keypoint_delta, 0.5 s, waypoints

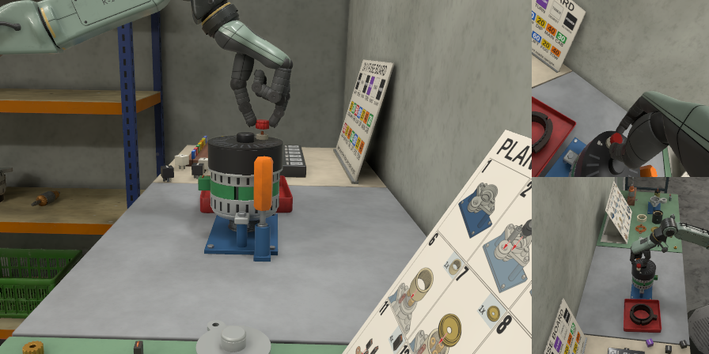R -3 115 878, 0 100 0, 100 0 -2, 9, tips 20 36 148, 21 75 150, 8 54 75, -13 51 67. Base. Camera 323, 0 25 97, 100 -2 0

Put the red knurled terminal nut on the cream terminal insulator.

R499509500509499499492499500t501506498i501493498m500500501r500500501 B500500500
